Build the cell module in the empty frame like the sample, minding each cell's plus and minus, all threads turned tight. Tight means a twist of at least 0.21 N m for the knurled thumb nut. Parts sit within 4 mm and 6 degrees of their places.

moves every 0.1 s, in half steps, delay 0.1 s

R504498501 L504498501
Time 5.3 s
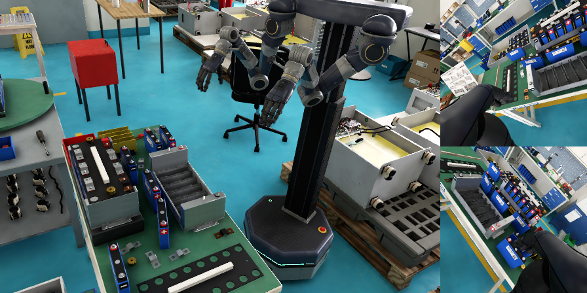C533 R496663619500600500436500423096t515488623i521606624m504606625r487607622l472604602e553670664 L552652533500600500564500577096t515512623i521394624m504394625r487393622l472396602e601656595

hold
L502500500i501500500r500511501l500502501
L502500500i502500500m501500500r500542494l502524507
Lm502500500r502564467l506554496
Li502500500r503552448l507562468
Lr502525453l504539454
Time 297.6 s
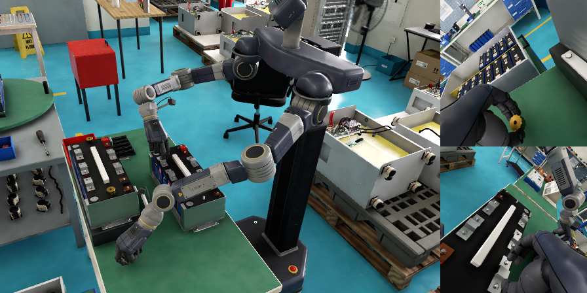C533 R449701535501600500550500413029t515524625i523568625m506569625r490540566l478539560e463660626 L438730434500600500582500558020t516470624i524435625m506436625r490459561l479460556e534652460

L503478504t502477492i499511497m500513495l500500498
Lt502476491i498511496m500513494r500499497l500499498
Ll500499498
Lr500499498
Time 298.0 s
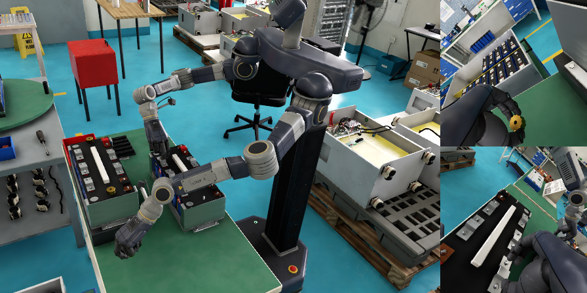C533 R449701535501600500550500413029t515524625i523568625m506569625r490540566l478539560e463660626 L438725434500600500582500558020t516470624i524435625m506436625r490459559l479460553e535649458

Lr500499498l500499499
L504494501
L507476505
L512454510
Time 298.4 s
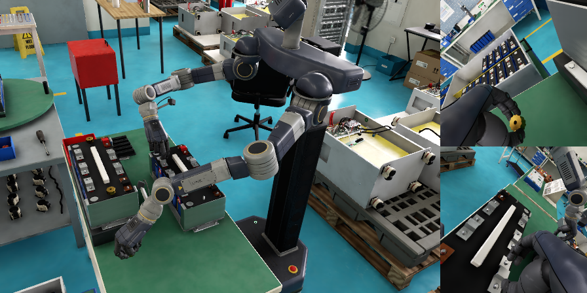C533 R449701535501600500550500413029t515524625i523568625m506569625r490540566l478539560e463660626 L439724434500600500582500558020t516470624i523435625m506436625r490458556l478459551e535648458

L530444527500504500500
L552444545500506500500e550452462
L567454558500508500500e556454462
Re497496496 L572466563500508500500e555462471
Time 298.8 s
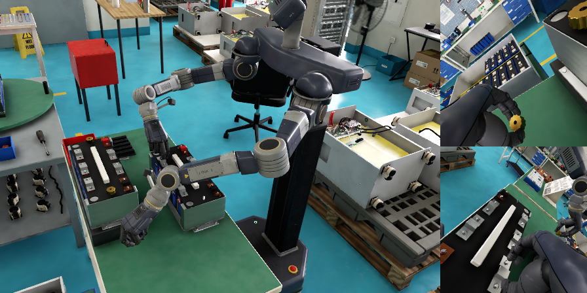C533 R449701535501600500550499413029t515524625i523568625m506569625r490540566l478539560e463660626 L446712441500600500583500555020t516470624i523435625m506436625r490458556l478459551e547637450

L572474565500508500500e552470475
L570474566500510500500e549474480
L574478567500510498500e550476484
L572474567500508500500e546476487
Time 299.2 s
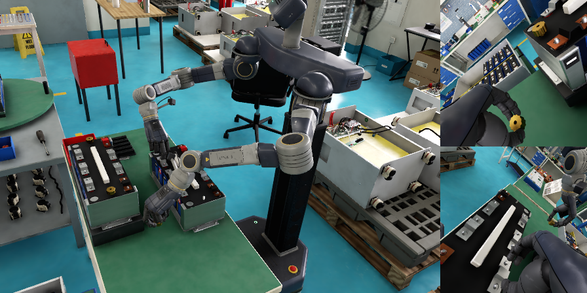C533 R449701535501600500550499413029t515524625i523568625m506569625r490540566l478539560e463659626 L462706455499600499587501549020t516470624i523435625m506436625r490458556l478459551e559631445

L572476567500508500500e539480492
L572474565500510500500e538480495
L572478567500510500500e538484495
R502496502500500500500 L570476566500508500500e534484495
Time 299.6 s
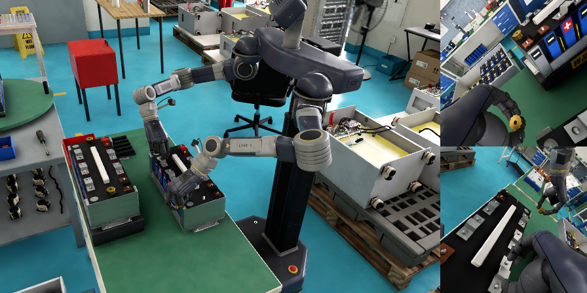C533 R449701535501600500550499413029t515524625i523568625m506569625r490540566l478539560e462659626 L478701469499600498590502544020t516470624i523435625m506436625r490458556l478459551e569626443

R502500502 L569482562500508500500e526488499
L562490557500508500500e518494500
L543506541
L525518524500504498500
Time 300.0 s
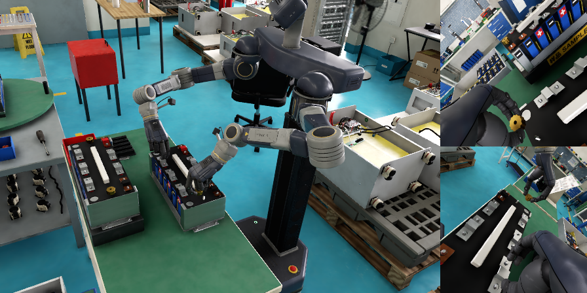C533 R449701535502600500550499413029t515524625i523568625m506569625r490540566l478539560e462659626 L491698481498600498592503539020t516470624i523435625m506436625r490458556l478459551e574625443

L513514512
L503504504502500500500
L500498502t501477492i499511497m499514494r500499500l500499499
L502498502500500500500
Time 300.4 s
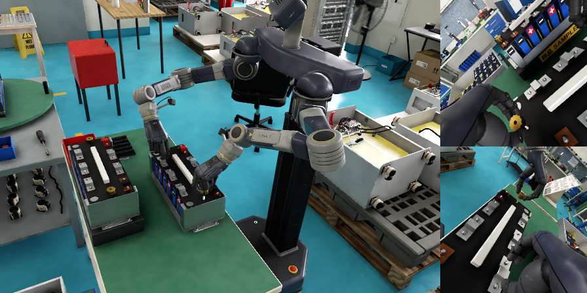C533 R449701535502600500550500413029t515524625i523568625m506569625r490540566l478539560e462659626 L494701484498600498593502537020t516470624i523435625m506436625r490458556l478459551e574627442

hold
L500502500
L500506500500500502500
L500512502
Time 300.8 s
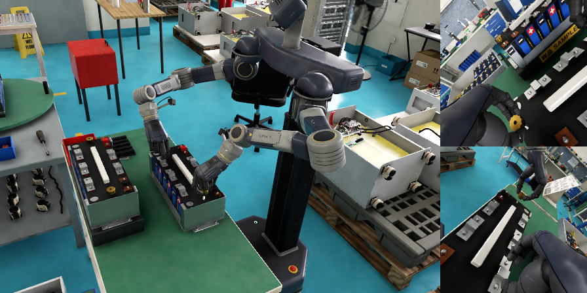C533 R449701535502600500550500413029t515524625i523568625m506569625r490540566l478539560e462659626 L494702484498600498593502537020t515470624i524436625m506436625r490457556l478458551e574628442

L502516502
L502518502
L502516502
L502510502
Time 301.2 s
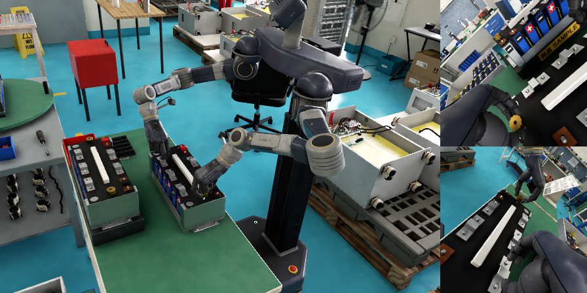C533 R449701535502600500550500413029t515524625i523568625m506569625r490540566l478539560e462659626 L494705484498600498593503538020t515470624i524436625m506436625r490457556l478458551e574631442

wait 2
Lt502482494i498508497m500511495
Lt500494498i499503499m500504498
Lt500501500i500499500m500499500
Lt500502500i500498500m500498500
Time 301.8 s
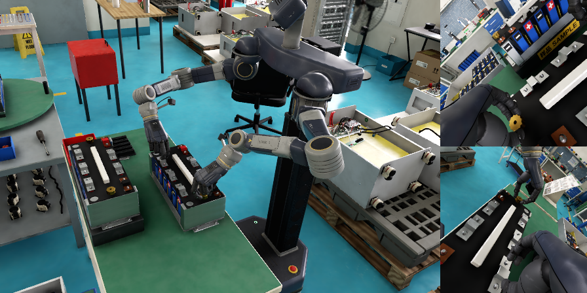C533 R449701535502600500550500413029t515524625i523568625m506569625r490540566l478539560e462659626 L493706484498600498593503538021t515470624i524435625m506435625r490457556l478458551e574632442

Lt500503500i500497500m500497500
Lt500504500i500496500m500497500
Lt500506500i500494500m500495500r500502503l501502503
Li500497500r500502506l501503505
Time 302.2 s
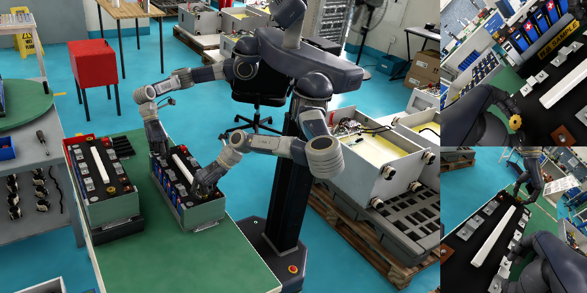C533 R449701535502600500550500413029t515524625i523568625m506569625r490540566l478539560e462659626 L494706484498600499593503538029t515474624i524431625m506431625r490457556l478458551e574632442

Lr500501504l501502506
Lr500501503
L500498502r500500502l500500504
L500486500l500501502
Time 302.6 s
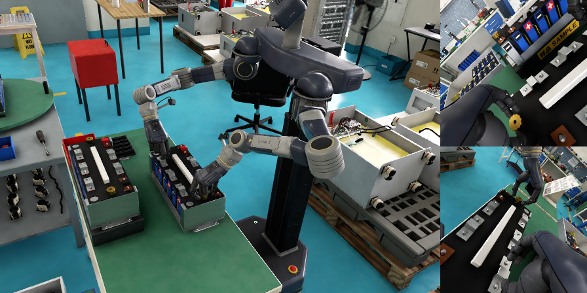C533 R449701535502600500550500413029t515524625i523568625m506569625r490540566l478539560e462659626 L494706484498600499593503537035t515478624i524428625m506428625r490459561l479460557e574632442

L500476500r500500502l500500502e500478500
L502472502r500500502l500500501e498474502
L502472502e500476502
L502482502r500500502
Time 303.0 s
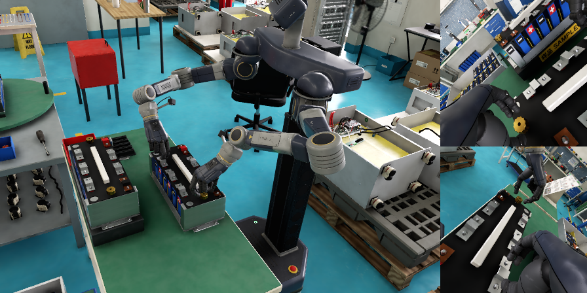C533 R449701535502600500550500413029t515524625i523568625m506569625r490540566l478539560e462659626 L493701484498600498593503537035t515478624i524428625m506428625r490459564l478461559e574627442

hold
hold
hold
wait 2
L500502500
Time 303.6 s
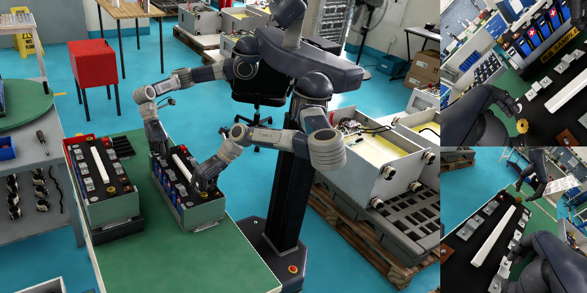C533 R449701535502600500550500413029t515524625i523568625m506569625r490540566l478539560e462659626 L493700484498600498593503538035t515478624i524428625m506428625r490459565l478461559e575626442

hold
hold
hold
R502494502 L502494502
R502480502e499484496 L502480502e498482500
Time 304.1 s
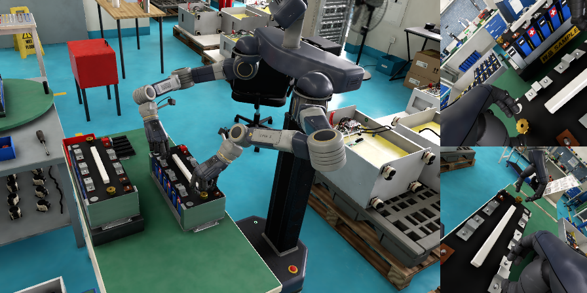C533 R449701535502600500550500413029t515524625i523568625m506569625r490540566l478539560e462659626 L493700484498600499593503537035t515478624i524428625m506428625r490459565l478461559e574626442

R500464502e499466496 L502464502e496466501
R502454502e499456496 L502454502e498456500
R502448502e497454496 L502450502e498452500
R502450500e497456496 L502450502e498454500
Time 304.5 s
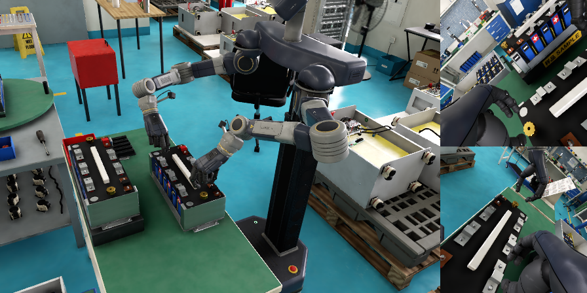C533 R449691535502600500550500413029t515524625i523568625m506569625r490540566l478539560e462650626 L493690484498600498593503538035t515478624i524428625m506428625r490459565l478461559e575617442

R502458500e499460496 L502456502e498460500
R500468502e502462498 L500468502e496468499
R500484502e502478498 Le494484499
L502498502
